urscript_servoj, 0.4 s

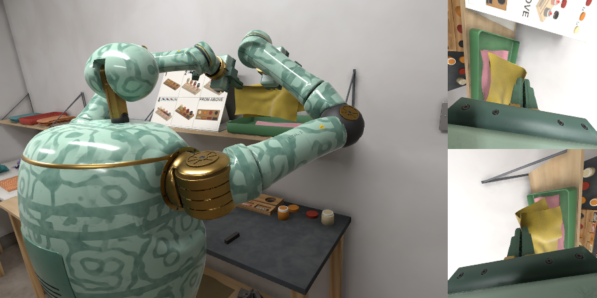R joints 104 32 -54 109 96 -130 15, 551 -162 534, 88 0 -48, -48 1 -88, 2. L joints 137 16 -97 97 98 -98 24, 549 23 529, 88 1 -47, 47 0 88, 2. Torso joints 364. Base. Camera -304 -580 613, 74 61 -28, 61 -79 -9
servoj([1.8119, 0.5647, -0.9359, 1.9022, 1.6782, -2.2693, 0.2539]) # right
rq_move(250) # right
servoj([2.3936, 0.2801, -1.6862, 1.6998, 1.7181, -1.7058, 0.4157]) # left
rq_move(250) # left
set_torso([0.364])
set_base([0.000, 0.000, 0.0000])

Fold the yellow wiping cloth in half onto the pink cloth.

servoj([1.8871, 0.6542, -1.0067, 2.1050, 1.8550, -2.3438, 0.4862]) # right
rq_move(255) # right
servoj([2.4744, 0.3026, -1.7023, 1.8904, 1.8028, -1.7636, 0.5892]) # left
rq_move(255) # left
